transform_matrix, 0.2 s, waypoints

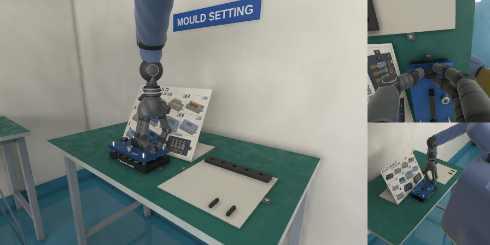R 663 -191 862, -1 -1 -100, -99 -17 1, 17, tips 0 -22 176, 15 18 178, -15 18 178. Base. Camera 378 -854 1136, 51 82 -26, 85 -53 -1
matrix: 0.170 -0.985 -0.009 0.663 -0.985 -0.170 -0.013 -0.191 0.011 0.011 -1.000 0.862; gripper: 0.017; thumb: 0.000 -0.022 0.176; index: 0.015 0.018 0.178; middle: -0.015 0.018 0.178
base: 0.000 0.000 0.000

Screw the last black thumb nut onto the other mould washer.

matrix: -0.262 -0.965 -0.015 0.663 -0.965 0.262 -0.006 -0.192 0.010 0.013 -1.000 0.861; gripper: 0.003; thumb: 0.000 -0.015 0.174; index: 0.015 0.013 0.176; middle: -0.015 0.013 0.176
